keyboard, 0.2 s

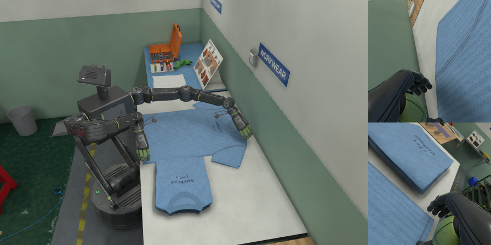R -250 1133 1167, 1 100 0, 30 0 -95, 62, tips 15 8 124, 21 85 126, 4 85 125, -12 86 122, -26 84 110. L 346 1133 1333, 42 90 9, -26 3 96, 62, tips 15 -9 125, 21 -85 125, 4 -85 125, -12 -86 122, -27 -88 109. Base. Camera 1173, -1 61 79, 100 2 0

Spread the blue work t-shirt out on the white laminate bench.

R> a1 f7 x1 little 0 -4 1 L> d1 f6 w1
